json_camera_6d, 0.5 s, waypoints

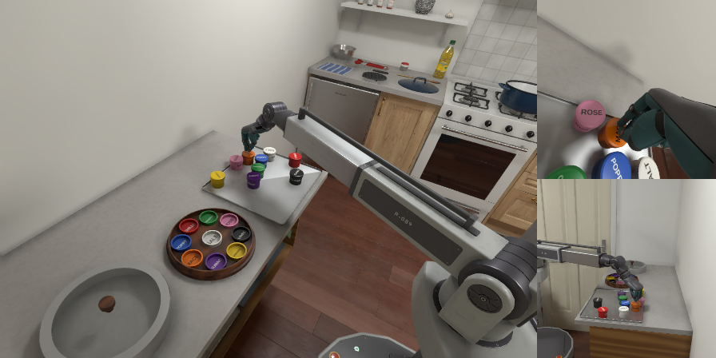R -80 -124 1207, -9 80 60, -67 -49 56, 0, tips 15 44 121, 24 54 121, 5 51 122, -8 29 67, -17 31 59. Camera 1565, 9 -80 -60
{"arm": {"position": [-0.080, -0.124, 1.207], "rotation": [-0.738, 0.353, -0.575, -0.670, -0.493, 0.556], "gripper": 0.000, "thumb": [0.015, 0.044, 0.121], "index": [0.024, 0.054, 0.121], "middle": [0.005, 0.051, 0.122], "ring": [-0.008, 0.029, 0.067], "little": [-0.017, 0.031, 0.059]}}

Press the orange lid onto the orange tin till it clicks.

{"arm": {"position": [-0.081, -0.111, 1.216], "rotation": [-0.738, 0.350, -0.578, -0.669, -0.492, 0.557], "gripper": 0.000, "thumb": [0.015, 0.044, 0.122], "index": [0.024, 0.061, 0.123], "middle": [0.006, 0.051, 0.123], "ring": [-0.009, 0.032, 0.078], "little": [-0.018, 0.033, 0.071]}}
